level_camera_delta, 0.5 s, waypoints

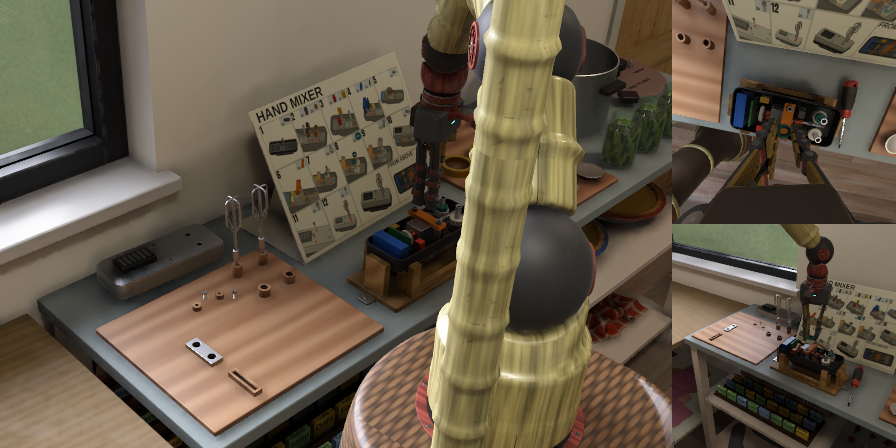R 207 869 1437, -1 100 -1, 51 1 86, 20. Base. Camera 1038, 2 55 84, 100 -5 0

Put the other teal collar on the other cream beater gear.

R564508536500500500493 B500500500
